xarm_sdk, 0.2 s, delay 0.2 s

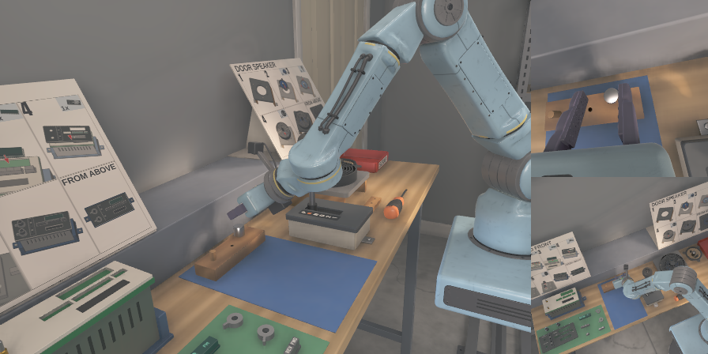R 537 354 86, 83 -1 -56, -1 -100 0, 39. Base. Camera 119 919 379, 52 -80 -31, -85 -52 -7
arm.set_servo_cartesian([537.3, 353.8, 86.0, -179.9, -55.9, -0.7])
arm.set_gripper_position(462)
base.move(0.0, 0.0, 0.0)

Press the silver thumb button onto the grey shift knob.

arm.set_servo_cartesian([539.4, 354.6, 80.2, -179.9, -55.9, -0.9])
base.move(0.0, 0.1, 0.0)
